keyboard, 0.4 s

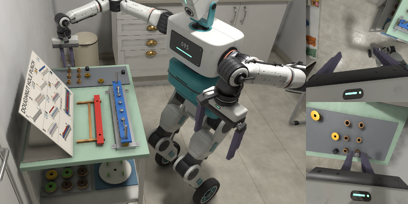R -411 914 1394, 0 100 0, -98 0 -19, 30. L 227 672 637, 0 100 0, -61 0 79, 128. Base. Camera 972, 4 64 77, 100 -6 0

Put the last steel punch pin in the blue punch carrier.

R> x17
